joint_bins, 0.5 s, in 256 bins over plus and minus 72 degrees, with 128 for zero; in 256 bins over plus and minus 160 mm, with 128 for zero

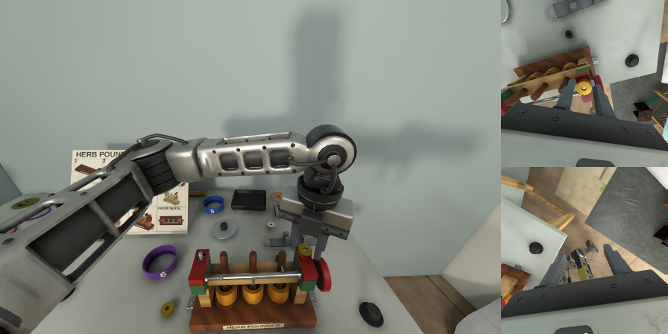R joints 126 88 -120 125 -85 94 66, 319 -359 150, 0 0 -100, -48 -88 0, 69. L joints 93 11 -81 97 -85 99 -105, 379 -25 186, 0 0 -100, -21 -98 0, 34. Torso joints 372. Base. Camera 129 24 477, 87 23 -44, 26 -97 0

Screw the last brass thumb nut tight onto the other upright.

128 128 128 128 128 128 128 160 131 129 130 127 131 131 128 91 128 128 128 128
